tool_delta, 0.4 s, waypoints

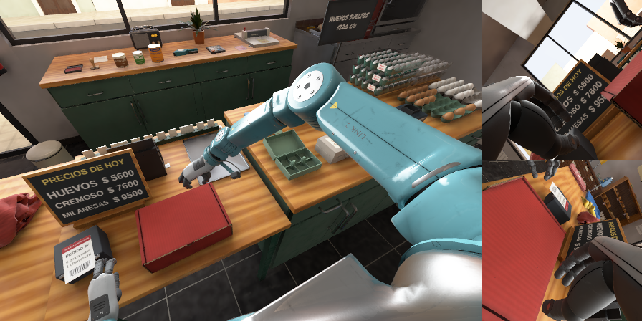R -154 550 423, -14 97 22, -94 -6 -33, 34, tips 15 22 124, 21 71 125, 4 71 125. L -346 588 156, -41 65 65, 24 76 -61, 22, tips 15 -29 124, 21 -65 125, 4 -66 126. Base. Head -26 46. Camera 687, 0 72 70, 100 0 0

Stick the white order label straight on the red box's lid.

R524484481507519504501t500500500i500500500m500500500 L419515531540490482502t500501500i500499500m500500500 B500500500
